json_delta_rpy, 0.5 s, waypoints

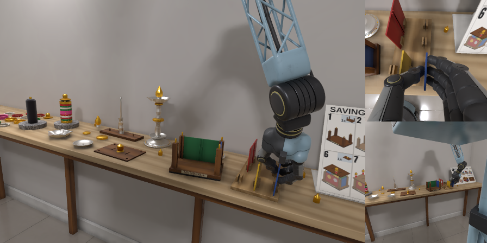R 509 -576 85, 54 -18 -82, -36 -93 -3, 0, tips 0 -13 175, 30 10 177, 0 9 178, -30 9 178. Base. Camera -143 -328 363, 97 7 -23, 9 -99 6

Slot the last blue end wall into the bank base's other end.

{"arm": {"position": {"x": 1.7, "y": 2.9, "z": 51.7}, "rotation": {"roll": -0.1, "pitch": 0.0, "yaw": 0.6}, "thumb": {"thumb_x": 0.0, "thumb_y": 16.8, "thumb_z": -8.2}, "index": {"index_x": 0.0, "index_y": -8.7, "index_z": -3.4}, "middle": {"middle_x": 0.0, "middle_y": -9.3, "middle_z": -3.8}, "ring": {"ring_x": 0.0, "ring_y": -9.1, "ring_z": -4.0}}}
